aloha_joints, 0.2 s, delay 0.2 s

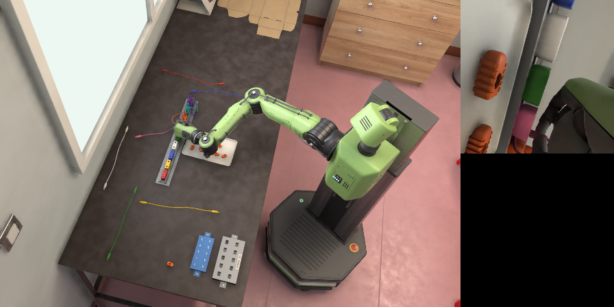R joints -12 75 97 -95 25, 323 -697 47, -61 -72 -34, 76 -65 1, 0, tips 16 41 106, 18 58 109, 6 45 63, -10 44 56. Torso joints 497. Base. Camera 1082 217 1669, -42 -34 -84, -72 69 7
[-0.215, 1.304, 1.689, -1.661, 0.437, 0.00, 0.016, 0.041, 0.106, 0.018, 0.058, 0.109, 0.006, 0.045, 0.063, -0.010, 0.044, 0.056, 0.497, 0.000, 0.000, 0.000]

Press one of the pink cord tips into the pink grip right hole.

[-0.213, 1.303, 1.691, -1.671, 0.433, 0.00, 0.016, 0.038, 0.105, 0.017, 0.062, 0.109, 0.006, 0.044, 0.063, -0.010, 0.044, 0.056, 0.497, 0.000, 0.000, 0.000]
